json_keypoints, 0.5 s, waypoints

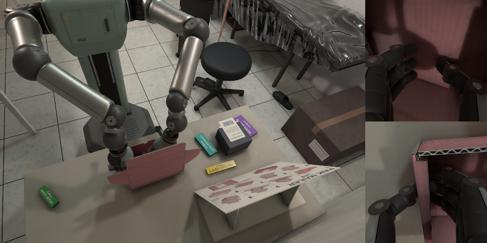R 644 -41 29, 0 -1 -100, 0 100 -1, 5, tips 0 -12 143, 23 11 145, 0 11 144, -23 10 145. L 671 94 31, 12 -37 -92, 5 93 -37, 26, tips 0 23 146, 23 -20 147, 0 -20 147, -23 -20 147. Base. Camera 1057 -25 898, -51 28 -81, 39 92 7
{"right": {"points": [644.9, -39.8, 149.1, 644.4, -53.4, 29.2, 644.4, -28.4, 29.0], "thumb": [0.0, -12.1, 142.6], "index": [23.0, 10.8, 144.9], "middle": [0.0, 10.7, 144.4], "ring": [-23.0, 10.5, 144.7]}, "left": {"points": [657.3, 138.8, 141.4, 672.6, 115.6, 22.4, 670.2, 73.1, 39.2], "thumb": [0.0, 23.2, 146.3], "index": [23.0, -20.1, 146.9], "middle": [0.0, -20.2, 147.1], "ring": [-23.0, -19.9, 147.1]}, "base": [0.0, 0.0, 0.000]}

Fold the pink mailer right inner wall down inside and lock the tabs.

{"right": {"points": [645.7, -38.9, 145.5, 645.6, -55.8, 25.6, 645.5, -24.0, 25.3], "thumb": [0.0, -16.7, 142.9], "index": [23.0, 15.1, 145.1], "middle": [0.0, 15.5, 144.5], "ring": [-23.0, 15.3, 144.8]}, "left": {"points": [620.5, 134.0, 223.6, 645.3, 140.4, 103.0, 643.2, 85.1, 112.7], "thumb": [0.0, 27.9, 145.3], "index": [23.0, -25.1, 146.9], "middle": [0.0, -25.2, 147.0], "ring": [-23.0, -24.4, 147.1]}, "base": [0.2, 0.1, 0.001]}
